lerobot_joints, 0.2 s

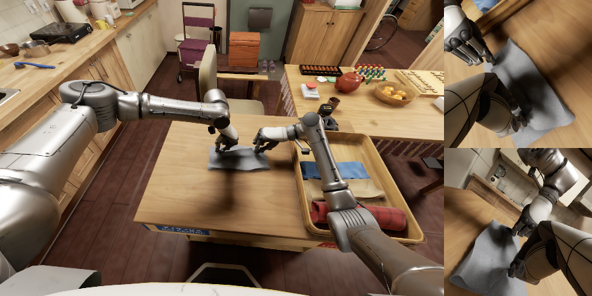R joints 28 18 -7 88 80 -85 -61, 624 -109 31, 2 42 -91, 6 91 42, 0, tips 16 38 136, 19 49 133, 7 48 68, -12 46 60. L joints 73 33 -86 93 81 -61 -11, 612 45 32, -4 42 -91, -6 90 42, 0, tips 17 -41 134, 18 -54 135, 7 -49 68, -11 -47 60. Torso joints 744. Base. Camera 133 4 638, 63 4 -78, 7 -100 0
{"right_j1.pos": 27.9, "right_j2.pos": 17.9, "right_j3.pos": -6.9, "right_j4.pos": 88.2, "right_j5.pos": 79.6, "right_j6.pos": -85.2, "right_j7.pos": -61.5, "right_grip.pos": 0, "right_thumb_x.pos": 16.4, "right_thumb_y.pos": 38.0, "right_thumb_z.pos": 135.6, "right_index_x.pos": 19.2, "right_index_y.pos": 48.6, "right_index_z.pos": 133.4, "right_middle_x.pos": 6.9, "right_middle_y.pos": 48.4, "right_middle_z.pos": 68.0, "right_ring_x.pos": -11.6, "right_ring_y.pos": 46.2, "right_ring_z.pos": 60.4, "left_j1.pos": 73.5, "left_j2.pos": 33.4, "left_j3.pos": -86.2, "left_j4.pos": 93.0, "left_j5.pos": 80.8, "left_j6.pos": -61.3, "left_j7.pos": -11.2, "left_grip.pos": 0, "left_thumb_x.pos": 17.0, "left_thumb_y.pos": -41.1, "left_thumb_z.pos": 134.2, "left_index_x.pos": 18.2, "left_index_y.pos": -54.5, "left_index_z.pos": 135.3, "left_middle_x.pos": 7.1, "left_middle_y.pos": -49.0, "left_middle_z.pos": 67.9, "left_ring_x.pos": -11.0, "left_ring_y.pos": -46.9, "left_ring_z.pos": 60.4, "t1.pos": 744.4, "forward.pos": 0.0, "left.pos": 0.0, "turn_left.pos": 0.0}

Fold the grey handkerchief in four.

{"right_j1.pos": 27.8, "right_j2.pos": 17.8, "right_j3.pos": -7.0, "right_j4.pos": 87.5, "right_j5.pos": 79.4, "right_j6.pos": -84.9, "right_j7.pos": -62.2, "right_grip.pos": 0, "right_thumb_x.pos": 22.4, "right_thumb_y.pos": 81.1, "right_thumb_z.pos": 114.6, "right_index_x.pos": 25.9, "right_index_y.pos": 16.1, "right_index_z.pos": 111.9, "right_middle_x.pos": 6.9, "right_middle_y.pos": 48.4, "right_middle_z.pos": 68.0, "right_ring_x.pos": -11.6, "right_ring_y.pos": 46.2, "right_ring_z.pos": 60.4, "left_j1.pos": 72.2, "left_j2.pos": 34.1, "left_j3.pos": -85.6, "left_j4.pos": 93.2, "left_j5.pos": 80.3, "left_j6.pos": -59.3, "left_j7.pos": -12.0, "left_grip.pos": 1, "left_thumb_x.pos": 21.7, "left_thumb_y.pos": -78.9, "left_thumb_z.pos": 114.7, "left_index_x.pos": 26.1, "left_index_y.pos": -17.8, "left_index_z.pos": 113.3, "left_middle_x.pos": 7.1, "left_middle_y.pos": -49.1, "left_middle_z.pos": 67.9, "left_ring_x.pos": -11.0, "left_ring_y.pos": -47.0, "left_ring_z.pos": 60.4, "t1.pos": 744.5, "forward.pos": 0.0, "left.pos": -0.1, "turn_left.pos": 0.0}
